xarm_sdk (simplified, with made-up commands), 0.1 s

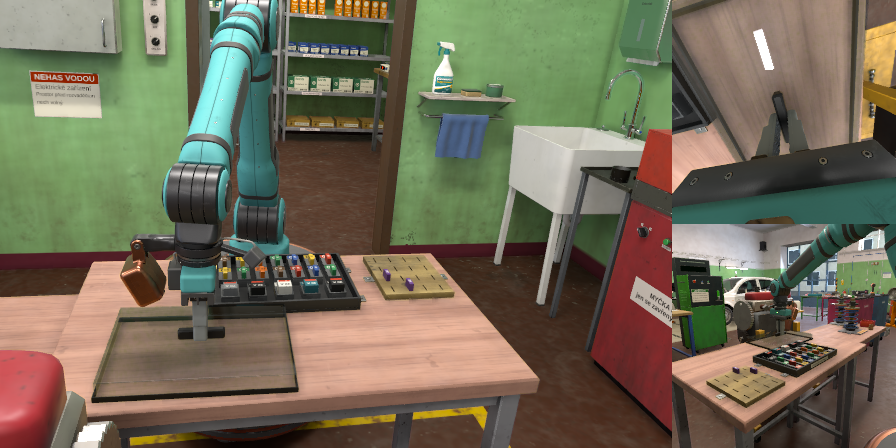R 655 -469 46, 0 0 -100, 88 -48 0, 12. Camera 1367 -802 532, -72 60 -36, 62 78 7
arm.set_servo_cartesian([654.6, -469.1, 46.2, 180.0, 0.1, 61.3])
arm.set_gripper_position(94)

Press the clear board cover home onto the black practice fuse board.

arm.set_servo_cartesian([654.3, -468.1, 65.3, 179.9, 0.1, 61.3])
arm.set_gripper_position(0)
